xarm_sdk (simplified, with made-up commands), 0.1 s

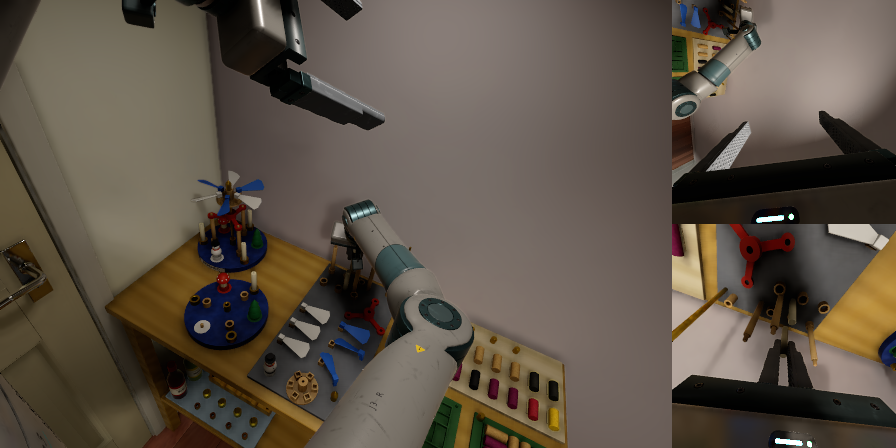R 828 67 908, 42 20 -88, -43 90 -1, 13. L 518 -38 1504, 87 -20 -44, 46 64 61, 128. Base. Camera 163 -259 1610, 66 40 -63, 60 -79 12
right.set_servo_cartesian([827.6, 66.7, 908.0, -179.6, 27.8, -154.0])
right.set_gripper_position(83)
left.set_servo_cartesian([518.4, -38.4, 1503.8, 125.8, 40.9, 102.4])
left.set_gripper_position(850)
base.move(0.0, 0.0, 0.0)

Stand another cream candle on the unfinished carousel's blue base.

right.set_servo_cartesian([782.1, 78.7, 936.0, -179.8, 27.3, -155.9])
right.set_gripper_position(0)
left.set_servo_cartesian([518.3, -38.7, 1503.8, 125.9, 40.9, 102.5])
base.move(0.0, -0.1, 0.0)
